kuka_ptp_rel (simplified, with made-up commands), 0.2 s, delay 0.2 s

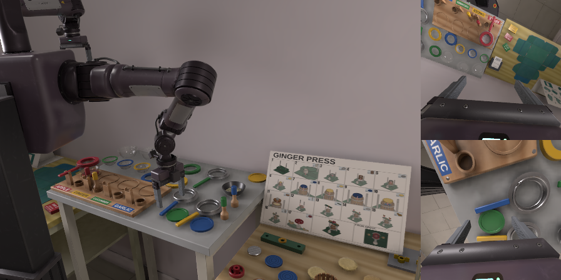R joints 80 100 -123 134 -54 -27 52, 209 -345 64, 0 0 -100, 88 -47 0, 93. L joints 142 6 -146 62 -85 65 121, 566 184 496, 0 0 -100, 0 100 0, 110. Torso joints 916. Base. Camera -748 -776 636, 91 26 -33, 25 -97 -7

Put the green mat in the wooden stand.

R: PTP_REL {A1 -2.94, A2 -0.27, A3 1.53, A4 -0.69, A5 1.89, A6 0.26, A7 -0.95}
L: PTP_REL {A1 0.08, A2 0.11, A3 0.07, A4 0.13, A5 -0.02, A6 -0.08, A7 0.02}
